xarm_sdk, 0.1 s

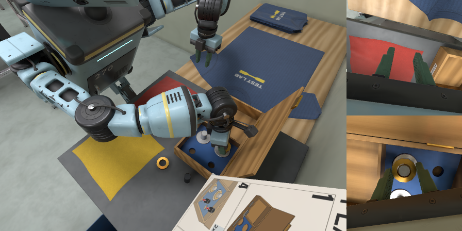R 676 2 910, 25 9 -96, 33 -94 -1, 43. L 420 234 996, 0 0 -100, 100 -1 0, 36. Base. Camera 718 -310 1464, -38 44 -81, 77 63 -2
right.set_servo_cartesian([676.0, 2.0, 909.9, -179.7, -15.3, 19.4])
right.set_gripper_position(332)
left.set_servo_cartesian([420.4, 233.6, 995.6, 180.0, -0.3, 89.7])
left.set_gripper_position(278)
base.move(0.0, 0.0, 0.0)

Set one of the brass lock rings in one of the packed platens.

right.set_servo_cartesian([676.0, 2.0, 904.9, -179.7, -15.3, 19.4])
right.set_gripper_position(256)
left.set_servo_cartesian([420.3, 233.5, 995.7, 180.0, -0.3, 89.6])
base.move(-0.2, 0.0, 0.0)
